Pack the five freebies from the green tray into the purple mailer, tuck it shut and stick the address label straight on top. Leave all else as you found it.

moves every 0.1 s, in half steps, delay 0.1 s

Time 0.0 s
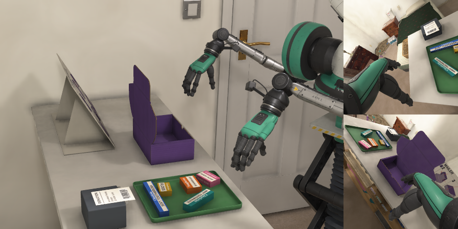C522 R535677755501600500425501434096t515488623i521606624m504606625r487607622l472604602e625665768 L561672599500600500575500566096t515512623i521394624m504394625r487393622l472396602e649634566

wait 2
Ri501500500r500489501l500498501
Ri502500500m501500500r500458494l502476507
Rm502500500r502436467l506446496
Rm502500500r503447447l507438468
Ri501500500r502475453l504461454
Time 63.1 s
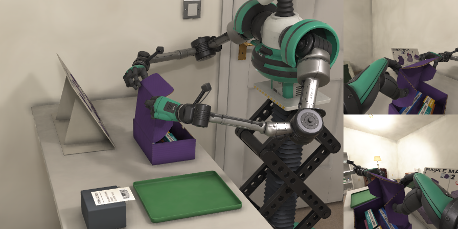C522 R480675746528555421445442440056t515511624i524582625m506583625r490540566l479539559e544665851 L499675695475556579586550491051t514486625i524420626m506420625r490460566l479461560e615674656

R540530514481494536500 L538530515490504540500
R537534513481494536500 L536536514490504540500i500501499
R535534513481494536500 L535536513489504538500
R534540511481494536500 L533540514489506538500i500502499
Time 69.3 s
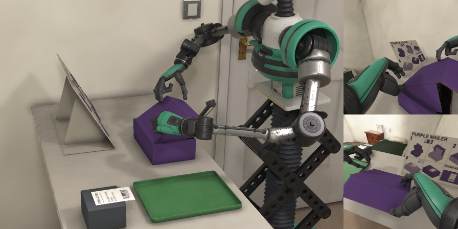C522 R506684750515586452404501472081t515499624i523595625m506595625r490540566l479539560e544650863 L498689689480569570589543484018t515471625i524438625m506438626r490460566l479461560e610672655

L464506488503488461500t500495500i500505500m500506500
Rm499497500 L459508493503488461500t499494500i500505500m500506500
L453510501503488461500t499494500i500506500m500506500
L448516513503488464500t500494500i500506500m500505500
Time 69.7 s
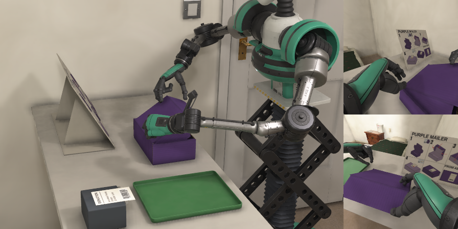C522 R506684750515586452404501472080t515499624i523595625m506595625r490540566l479539560e544650863 L491691687494571570598517492005t515465625i524444626m506445626r490460566l479461560e599666654

L440528541501490474500t500494500i500505500
L434540567500494484500t500497499i500502499m500502499
L438544585t501493497i499504498m500504498r500500499l500500499
L445544593t501489496i498506498m499505497r500500497l500500497e445504554
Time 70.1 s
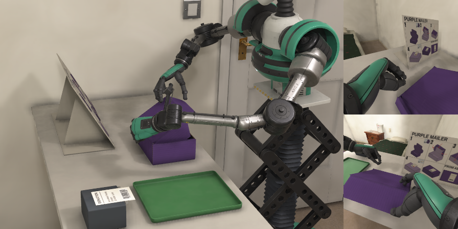C522 R506684750515586452404501472080t515499624i523595625m506595625r490540566l479539560e544650863 L479697696502570571600500497000t515460625i524449625m506449626r490460566l479461560e585665663

L458542601t501490497i499505499l501500497e459508549
R500504500499500503500 L473536603t500496499i499502499m500502499r500500497
R496510497496502514500 L494532591i500502499r500500497l501499498
R491518496494502522500 L504522569l500499498
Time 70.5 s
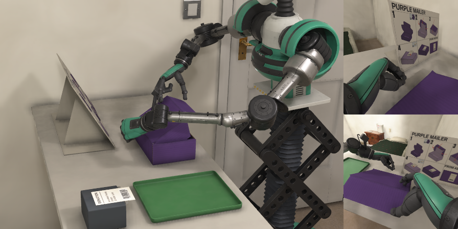C522 R506685750513586452404499472080t515499624i523595625m506593625r490540566l479539560e545651863 L472705716502571571600500497000t515458624i524450625m506450625r490460562l479461557e579667672

R483522491492500523500 L507512537r500499498
R475526489494500515500 L502504512500500500500
R466526485497500504500
R461524483502500495500m500501500 L499500498
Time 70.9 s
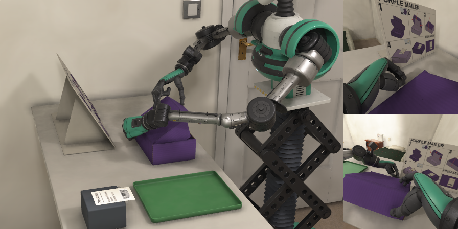C522 R502689748502586448405486473082t515497624i523595625m506593625r490540566l479539560e546655862 L473708723502571571600500498000t515458624i524450625m507450625r490459560l479460555e579669674

R457522485506500485500t500504501
R464520488506500485500
R483520494501502497500t500506501
R503522501497502511500t499508501
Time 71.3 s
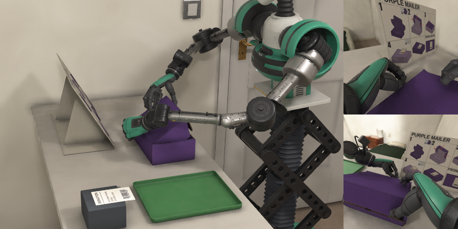C522 R494693746509586450404494472086t515494624i523595625m507595625r490540566l479539560e542656857 L473708723502571571600500498000t515458624i524450625m507450625r490459560l479460555e579669673

R515522506495502516500t499509501
R520520507496500514500t499510501
R522518506497500504500m499495500e512500514
R522516506502500495500t499508501
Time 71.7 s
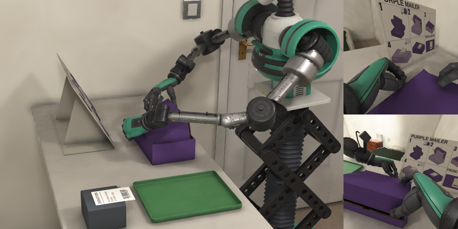C522 R497697747500585448405484473084t515498624i523595625m507601625r490540566l479539560e546658860 L473708723502571571600500498000t515458624i524450625m507450625r490459560l479460555e579669673

R517518506505500481500m498489501
R517520506509500472500t500506501m498486501
R512522505509500472500m497485501
R511518503507500475500t501503501m497485501 L500500500
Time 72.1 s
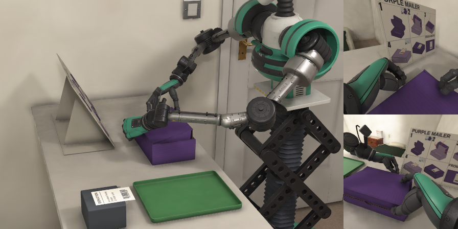C522 R500699748510586451404496473078t514503625i523595625m507598625r490540566l479539560e545657859 L473708723502571571600500498000t515458624i524450625m507450625r490459560l479460555e579669673

R508512502505500484500t501498500
R505506502t501495499
Rt500495499m499495501
Rt500496499
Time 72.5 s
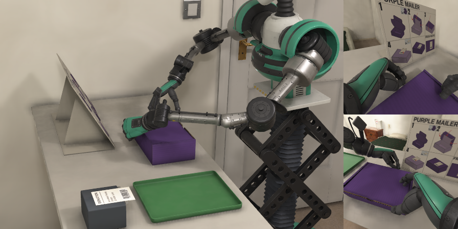C522 R501700748517586452404503473076t515502625i523595625m506591625r490540566l479539560e544656859 L473708723502571571600500498000t515458624i524450625m507450625r490459560l479460555e579669673

Rt500499500i500498500m499493500
R499496498502496499500t500506500i500493500m500492500 L500488500495496503500t500498499i499500500m499500499r500500501
R490474494503490501500t500512500i500487500m500488500 L502468499490490510500t500506500i501493501m500493500r500500502l500500502
R478454489504482507500t500512500i500487500m500488500 L505452493482486517500t500513500i501488500m501485500r500502503
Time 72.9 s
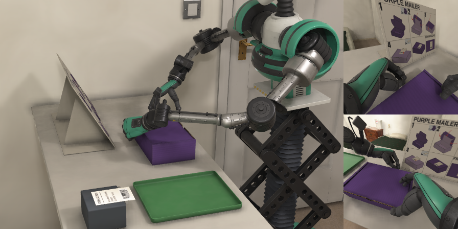C522 R500700748517587453404504471070t515503624i523590625m506586625r490540566l479539560e543655858 L473706723499572569600502499000t515459624i524449625m506449625r490459561l479460555e581669671

R469442490501476511500t500511500i500487500m500488500 L508448482478484522500t500515501i500484501m500484501r500502503
R469452490502472515500t500511500i500488500m500495500 L513456458476482523500i499488499m500489500r500501503l500500502
R470466492503470517500t500510500i500495500m500495500 L517472428478482522500t500505500i499493500
R475480491503468517500t500503500i500495500 L519486407478482522500
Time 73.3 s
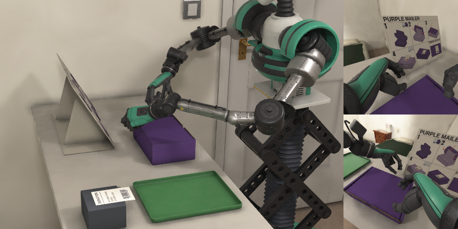C522 R494690746518589458411497455042t515517624i523574625m506574625r490540566l479539560e539652856 L474697717480580557598517510024t515473625i524434625m507433625r490461564l478460557e589668662

R475486491503466517500t500503500i500498500 L520494397478482522500r500499501l500501501
R475488491503466517500t500502500m500498500 L522496396478482522500
R475488491503466517500t501513497i500494499m500494498r500500498l500501498 L521496394477482520500e556494469
R475490493502466520500t500503500i500499500m500498500r499500500l500501500 L521496394477484520500l501500501
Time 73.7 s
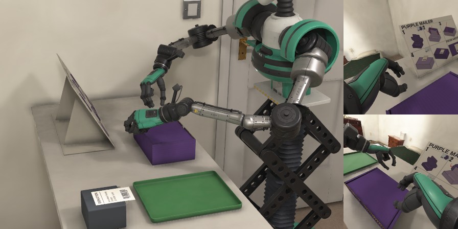C522 R489688745517592464424489435035t515521624i523571625m506571625r490540566l479539560e536650854 L477696695461583540592534518026t515473624i524432626m507433625r490460566l478461559e601668655

R475490491502466520500t500499500i500501500m500501500r500500501 L521498394477484520500l501500501
R477492492503466517500r500500501l501500501 L522502396480482521500
R477492492503468517500 L521502394480482521500
R481496495502472515500 L523504393480482521500
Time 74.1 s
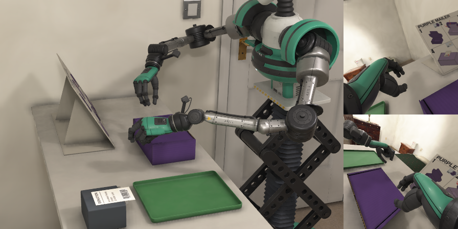C522 R484686743514594470444482419033t515523624i523571625m506571625r490540566l479539560e533649849 L480695673445581523583550522026t515473624i524432626m507433625r490460566l479461560e611669652

R482496496503474514500 L521506394477484520500
R485498497502476512500 L521512394479484519500
R485500494501478511500 L520512392479482519500
R486502496501480511500 L520514392480482518500
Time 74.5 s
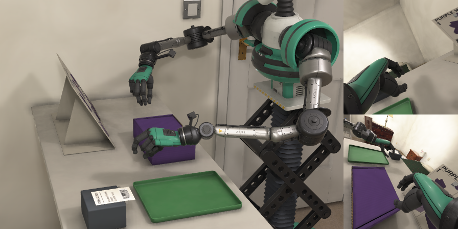C522 R480685743510596474461479410034t515523624i523571625m506571625r490540566l479539560e531650845 L483697651433574504573565522026t515473624i524432626m507433625r490460566l479461560e618673655

R486500496501480511500 L521514394480484518500
R487502498501480511500e490496483 L519514395480484521500
R488502495501480511500 L519516395480484521500
R486502496502476512500 L513520401480484518500
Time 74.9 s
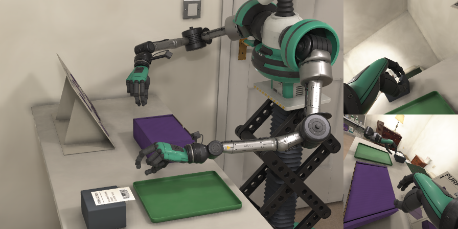C522 R478686742507597476476478405034t515523624i523571625m506571625r490540566l479539560e529650842 L486699628424563487560577520026t515473624i524432626m507433625r490460566l479461560e617679661

R484502495503474514500 L504524408484486516500
R484502495503474514500 L493530435490490510500
R485502494502476512500 L484530463494494506500
R489502497500482509500 L483520486
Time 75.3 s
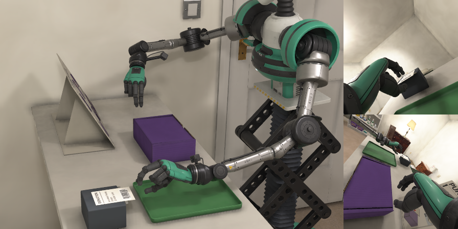C522 R474686741502598479495479402034t515523624i523571625m506571625r490540566l479539560e527650836 L486703611419554475551584517026t515473624i524432626m507433625r490460566l479461560e607679664

hold
L500500500
hold
hold
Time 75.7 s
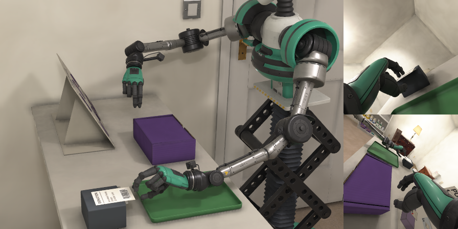C522 R473687741501598479502479402034t515523624i523571625m506571625r490540566l479539560e526650835 L484705611419553474551585516026t515473624i524432626m507433625r490460566l479461560e605679665

hold
Le494508510
Le490512519
Le488514523
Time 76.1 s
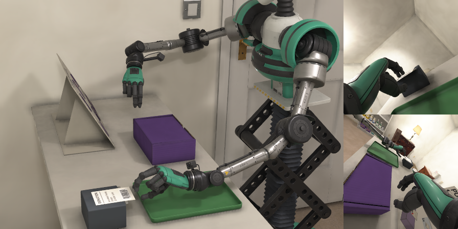C522 R473687741501598479502479402034t515523624i523571625m506571625r490540566l479539560e526650835 L484705610419553474551585516026t515473624i524432626m507433625r490460566l479461560e604680667

L500500500e487512521
Le485510522
Le486510524
Le484508525
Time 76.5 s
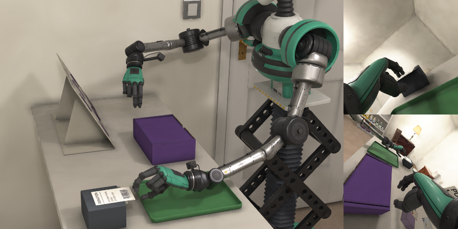C522 R473687741501598479502479402034t515523624i523571625m506571625r490540566l479539560e526650835 L484705610419553474551585516026t515473624i524432626m507433625r490460566l479461560e602682671

Le482508526
L493498499t500497500i500505500m500503500e475502521
L475498493t500496500i500506500m500504500e460486506
L461496488t500496500i500506500m500504500
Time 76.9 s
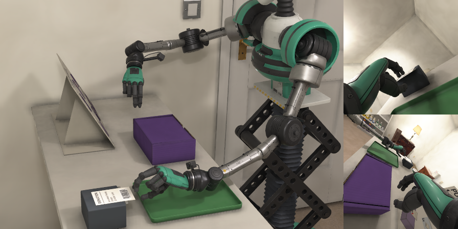C522 R473687741500598479502479402034t515523624i523571625m506571625r490540566l479539560e526650835 L483705610419553474550585516023t515472624i524434626m507434625r490460566l479461560e596682675

L461494488t500496500i500506500m500505500
L470498492t500496500i500506500m500505500
Lt500496500i500506500m500505500
L495498498t500496500i500506499m500505500
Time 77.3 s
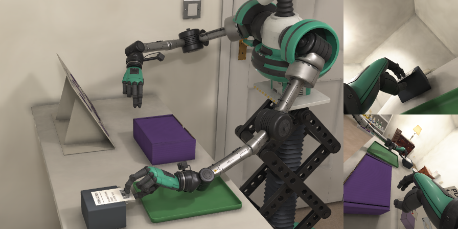C522 R473687741501598479502479402034t515523624i523571625m506571625r490540566l479539560e526650835 L476705608419553474550585516012t515467624i524442626m507440625r490460566l479461560e588676673

Lt500496500i500503500m500505500
Lt500496500i500501499m500505500
Lt500496500m500505500
L499494498t500496500m499500500
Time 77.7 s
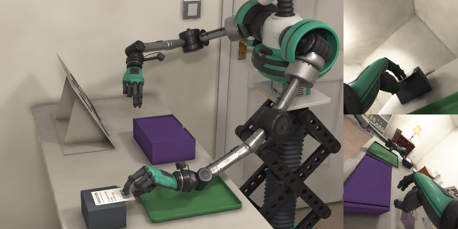C522 R473687741500598479502479402034t515523624i523571625m506571625r490540566l479539560e526650835 L476704608419553473550585516004t515463624i524444626m507444626r490460566l479461560e588676673

L494470497t500498499i499502500m499502499
L491440496t500494497i499504499m499504497r500500498l500500498
L493410499t501490496i498507498m500506497r500500497
L502402515i499506498l501500497
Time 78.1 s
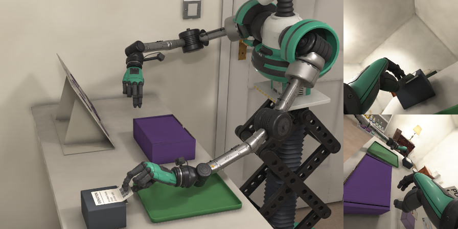C522 R473687741501598479501479402034t515523624i523571625m506571625r490540566l479539560e526650835 L474697607420553473551585516000t516461624i523447625m506447624r490460565l479461559e592677670

L514422554499500503500r500500497
L525456594497500504500m500503499r500500497l501500498
L527484613498500505500l500500498
L526494616r500500497l500500498
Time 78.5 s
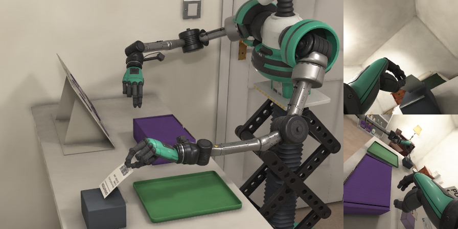C522 R473687741501598479502479402034t515523624i523571625m506571625r490540566l479539560e526650835 L477684620419552473550585516000t516460623i523448625m506448624r491460561l480461556e608682668

L526500616500500504500t500492497l500500498
L525498614497500504500r500500497l500500498e548530540
L525498614497500504500e542530545
L525498614497500504500r499499498l500499498e537528550
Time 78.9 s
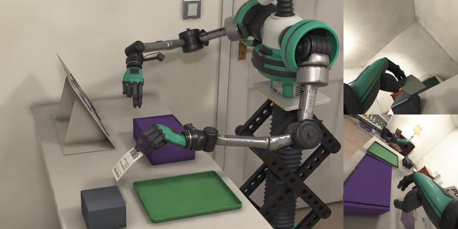C522 R473687741501598479502479402034t515523624i523571625m506571625r490540566l479539560e526650835 L483683644418550473547587516000t516460623i523448624m507448624r491460558l479460553e618688675

L526500616e534530561
L526498616497500504500e529528568
L526500616497500504500m499504498r500498499l500499499e528524574
L526500616497500504500e527518565
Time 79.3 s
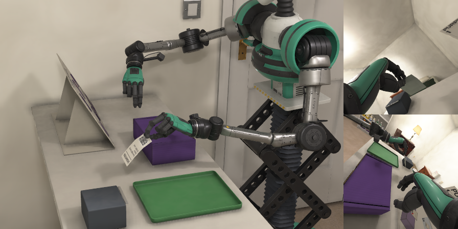C522 R473687741501598479502479402034t515523624i523571625m506571625r490540566l479539560e526650835 L489683667417547472545588515000t516460623i523448624m507448624r490459557l479459552e625694687

L525498614e525512553
L525500614499500503500e524506535
L525498614498500505500e519504526
L526498616498500505500e513502515
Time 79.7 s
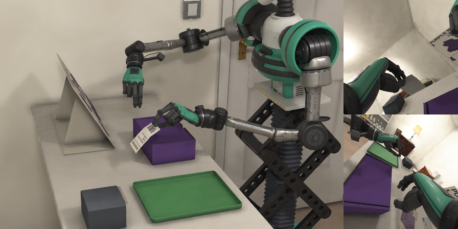C522 R473687741501598479502479402034t515523624i523571625m506571625r490540566l479539560e526650835 L495683690416545471543589514000t516460623i523448624m506448624r490458556l478459551e630695696

L527500618e506502515
L526498616497500504500e498502508
L526498616e486502503
L524498608497500504500e479502503
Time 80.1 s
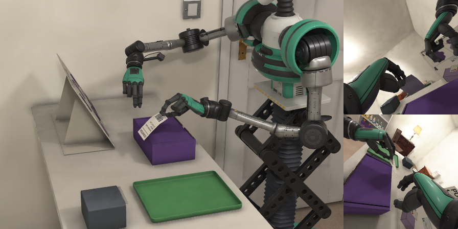C522 R473687741501598479502479402034t515523624i523571625m506571625r490540566l479539560e526650835 L501682714414542470540591514000t516460623i523448624m506448624r490458556l478459551e630696698

L519500590e475500500
L513500564e481500504
L507500533
L501500511500502500500
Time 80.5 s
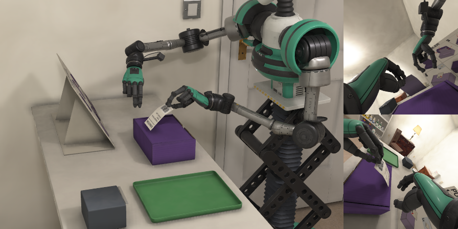C522 R473687741500598479502479402034t515523624i523571625m506571625r490540566l479539560e526650835 L506682730414541470539591513000t516460623i523448624m506448624r490458556l478459551e626696699

L500500500
hold
hold
R515500482505502502500 L497504499
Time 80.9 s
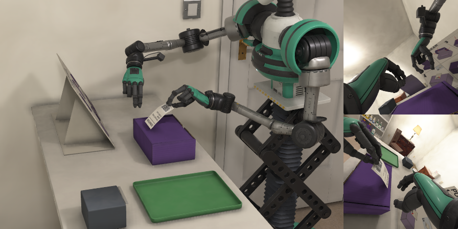C522 R473687741501598479502479402034t515523624i523571625m506571625r490540566l479539560e526650835 L506682730414541470539591513000t516460623i523448624m506448624r490458556l478459551e626696699

R533502456512504500500 L495512498
R542502449521508500500 L495520498
R537506463525514500500 L499524498503500496500
R533512470525520500500 L508528502505500488500e505500497
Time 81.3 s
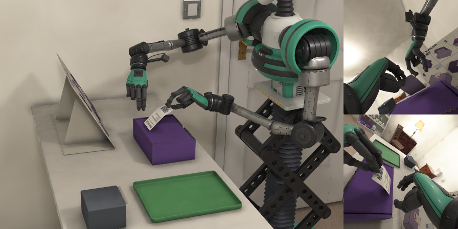C522 R479687734500599489497489401034t515522624i523571625m506571625r490540566l479539560e524648831 L505685730414541471539591513000t516460623i523448624m506448624r490458556l478459551e626696699

R538518465522522499500 L516530507505500481500e507500492
R541526463520520498500 L518534508508500477500e509500495
R541536470521520497500 L516536505509500475500e513500507
R536542482517518497500 L511532503509500479500
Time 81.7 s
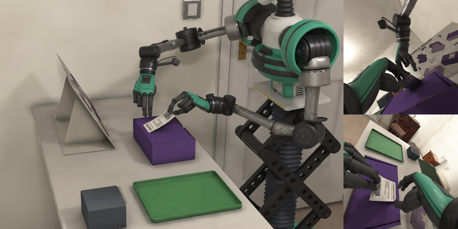C522 R486692728501600504483505402034t515522624i523571625m506571625r490540566l479539560e522647824 L508692731420553473551585517000t516460623i523448624m506448624r490458556l478459551e628696698

R530544492512516498500e500504488 L506524503507500484500
R523542501502512499500e504510507 L504516503503500489500
R514532504492506502500 L501506502501500493500
R508522507484502504500 L500502500502500495500
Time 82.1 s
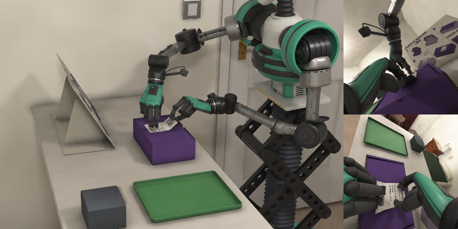C522 R492700726503599510473511404034t515522624i523571625m506571625r490540566l479539560e523649824 L509697732426562475559578520000t515460623i523448624m506448624r490458556l478459551e629696700

R506514506481500504500 L497500499e491498492
R505514504488500502500i501501501m500501501 Le489498488
R502512503
hold
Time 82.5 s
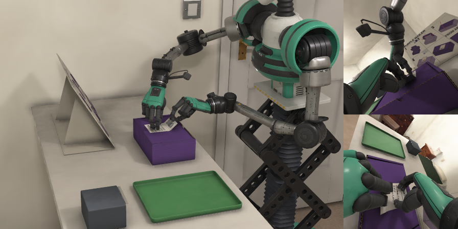C522 R492702726500600500472500404033t515522624i523570625m506570625r490540566l479539560e525651829 L509697732427564475561577520000t515460623i523448624m506448624r490458556l478459551e628696698

hold
R501514502m500502501 L503498501t501495498i499503499m500502499
R500516500i501502501 Lt500499500i500501500m500501500
R498516501t500500501 L505496502t500501500i500499500m500499500
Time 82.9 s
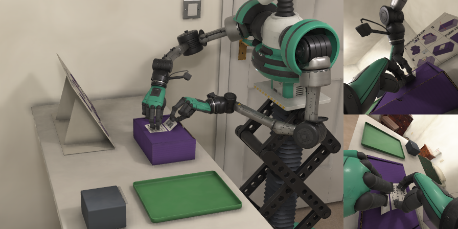C522 R492702726500600499472499404033t515522624i524570625m506570625r490540566l479539560e525651829 L509697732427564475561577520000t516460624i523448625m506448624r490458556l478459551e628696698

L506496503t500501500i500498500m500498500
Ri500503500m500503501 L506496503t500501499i500497500m500497500
R498518501i500504500m500503501 L506494503t500501499i500496500m500497500
L506494503t500503499i500494500m500494500r500501502l500501501
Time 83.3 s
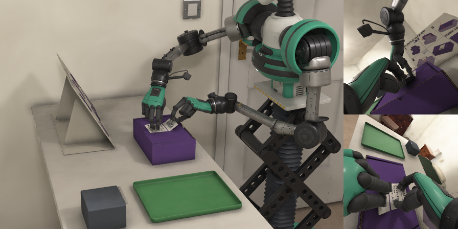C522 R492701726500600500472500404033t515522625i524570625m506570625r490540566l479539560e525651829 L510697732427564475561577520003t516465624i523446625m506446624r490458556l478459551e628696698

R498516501500500500500m500504501 L506494503t499503500i500494501m500494501r500503503l500501504
L508496502t499503500m500495501r500501506l500501503
L508496502t499502500i500497501m500497501r500501504l501501506
L505498502t499500500r500500503
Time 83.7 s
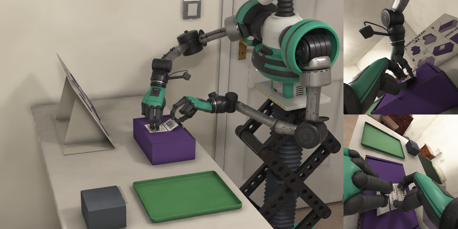C522 R492701726500600500472500404035t516522625i524573625m506571625r490540566l479539560e525651829 L511696732427564475560577520014t515468624i523440625m506440625r490460561l478460554e629696698

Rt499501499 Lt500499500r500500502l501501504
L500500500r500500502l500500502
Ri500500501 L502500499r500500502
Rm500503502 L503500501r500500502l500500501
